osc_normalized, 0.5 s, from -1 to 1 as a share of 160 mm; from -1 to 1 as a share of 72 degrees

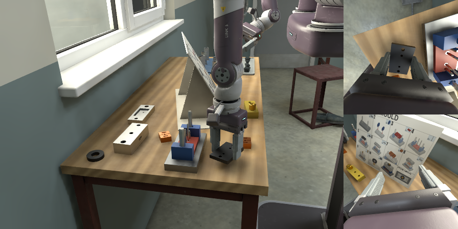R 349 -223 201, 68 59 -44, 73 -62 30, 94. L 319 374 41, 0 0 -100, 90 -44 0, 56. Base. Camera 261 1078 471, 26 -87 -41, -97 -26 -6

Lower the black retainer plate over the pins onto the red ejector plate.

[-0.001, -0.002, 0.000, 0.000, 0.000, 0.000, -1.00, -0.002, -0.004, 0.013, 0.000, 0.000, 0.000, 0.04, 0.000, 0.000, 0.000]
